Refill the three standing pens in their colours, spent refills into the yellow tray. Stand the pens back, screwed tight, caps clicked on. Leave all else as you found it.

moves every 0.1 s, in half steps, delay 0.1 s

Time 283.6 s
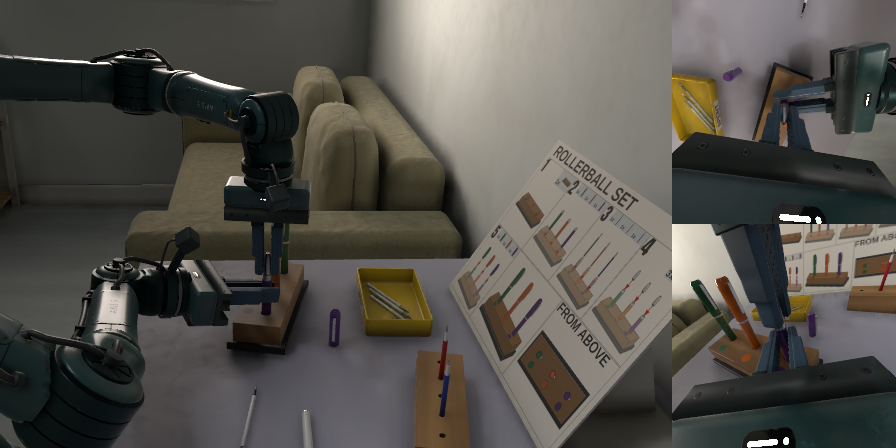C523 R483615467588519544545500411013e450593370 L480608464500600501402500521011e426555515

L500500500500616500500
L500500500500616500500
L500500500500614502500
L500500500501616502500
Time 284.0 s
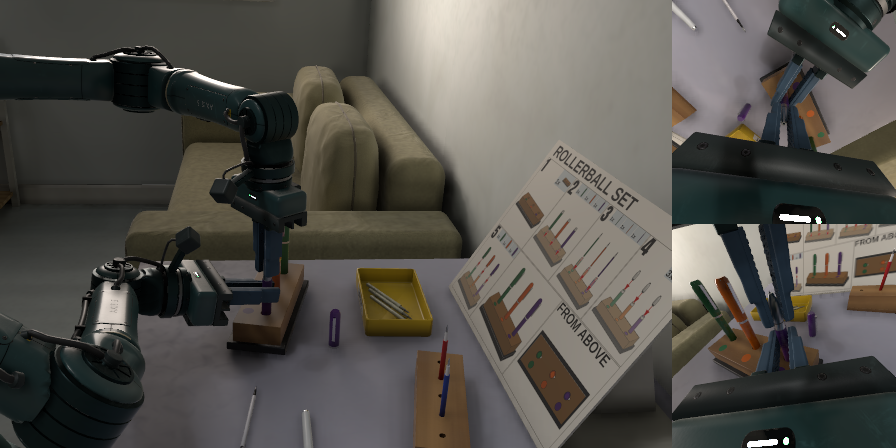C523 R483615467588519544545500411013e450593370 L480608464500600500451500587011e426554515

L500500500502616500500
L500500500500616500500
L500500500500614502500
L502500500501614502500
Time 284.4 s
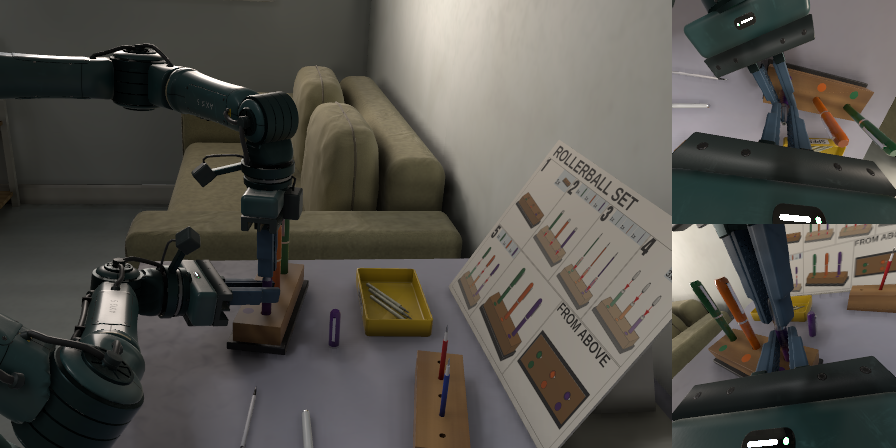C523 R483615467588519544545501411013e450593370 L480608464500600500532500595011e426553516

L502500499502614500500
L500500498500616500500
L500500498500616500500
L500500498500616500500
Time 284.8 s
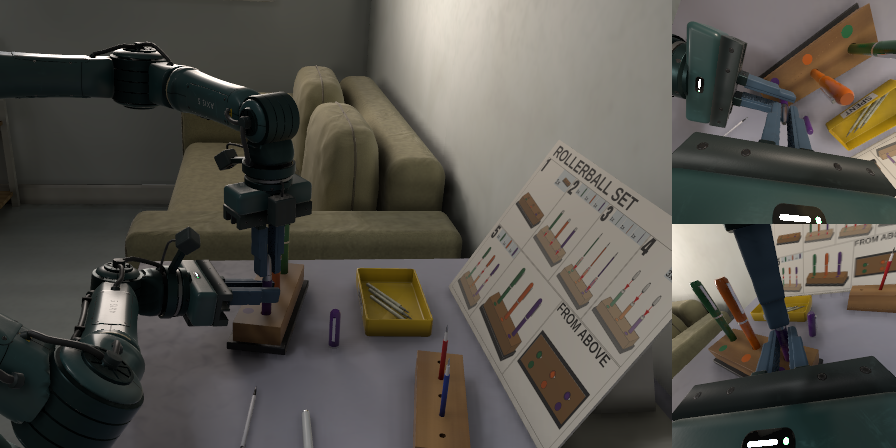C523 R483615467588518544545501411013e449593370 L480608464500600501592500540011e426552515

L500500498500616502500
L500500498500614502500
L500500498500614502500
L500500498500616502500
